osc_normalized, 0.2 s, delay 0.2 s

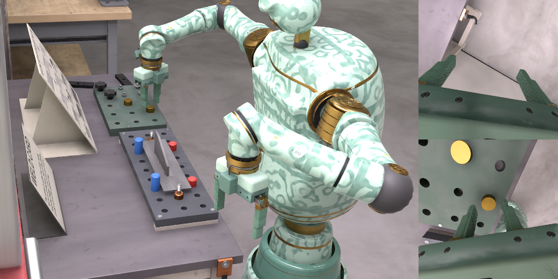R 362 -461 62, 0 0 -100, -87 -50 0, 42. L 390 400 196, -1 0 -100, -34 94 0, 110. Base. Camera 842 1433 965, -30 -83 -47, -95 31 6

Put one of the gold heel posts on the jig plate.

[0.001, 0.002, -0.048, 0.000, 0.000, 0.000, 0.24, 0.000, 0.000, 0.000, 0.000, 0.000, 0.000, -1.00, 0.000, 0.000, 0.000]
